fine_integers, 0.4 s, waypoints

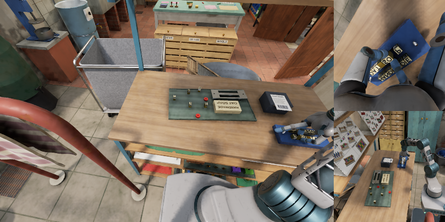R 419 -432 53, 0 0 -100, 100 -1 0, 15, tips 0 -18 158, 126 0 136, 0 17 158, -126 0 136. Base. Camera 14 174 651, 60 9 -79, 15 -99 0
41874,-43249,5341,-22360,-22042,-7,1510,0,-1750,15768,12606,0,13597,0,1660,15806,-12608,0,13597,0,0,0

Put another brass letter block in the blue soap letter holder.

41917,-43221,8011,-22361,-22042,-3,2289,0,-2022,15687,12607,0,13594,0,2165,15736,-12609,0,13594,0,0,-2
